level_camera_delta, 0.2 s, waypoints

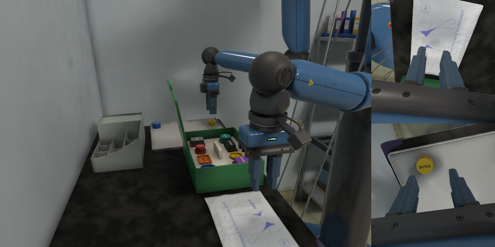R 94 348 1085, -1 100 -1, 14 -1 -99, 51. L 144 310 463, 0 100 0, -99 0 -14, 26. Base. Camera 432, -2 35 94, 100 5 0

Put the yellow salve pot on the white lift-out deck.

R504517515501500500500 L500500500 B500500500
